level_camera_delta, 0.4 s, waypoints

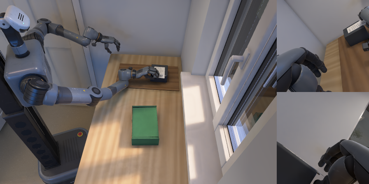R 119 987 1048, 84 54 -6, 54 -84 -3, 28, tips 17 24 123, 26 69 124, 6 68 124, -14 67 121. L -180 922 1254, 25 97 6, -93 26 -25, 42, tips 17 -18 123, 26 -76 125, 6 -76 124, -15 -77 121. Base. Camera 1896, 0 74 67, 100 0 0

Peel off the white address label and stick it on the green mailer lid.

R500500500500500500489t500506500i500494500m500493500r500492500 L500501501500501501500t500500500i501499499m500500500r500500500 B500500500
